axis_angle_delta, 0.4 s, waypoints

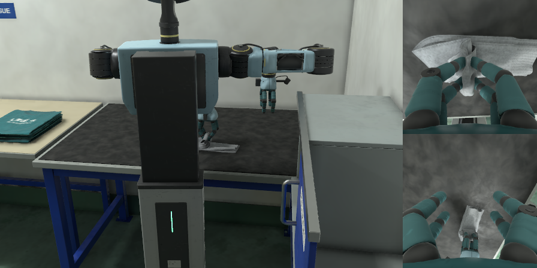R 362 -372 996, 1 1 -100, -100 0 -1, 70, tips 19 -43 131, 19 43 131, -19 43 131, -19 -43 131. L 368 -116 858, -1 0 -100, -24 -97 0, 1, tips 19 6 131, 19 -11 132, -19 -12 132, -19 7 131. Base. Camera -1339 -157 1562, 93 4 -38, 3 -100 -2

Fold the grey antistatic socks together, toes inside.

right position: -0.1 0.0 0.1; rotation: -0.69 0.05 -0.72 0.3; gripper: 7.1; thumb: 0.0 -0.1 -0.1; index: 0.0 0.0 0.0; middle: 0.0 0.1 0.0; ring: 0.0 0.0 0.0
left position: -0.4 -1.2 -1.6; rotation: -0.66 -0.70 -0.27 0.7; gripper: 0.0; thumb: -0.1 -1.4 -0.7; index: 0.0 2.2 -1.2; middle: 0.0 2.2 -1.1; ring: 0.0 -2.0 -1.1
base: 0.0 0.0 0.1
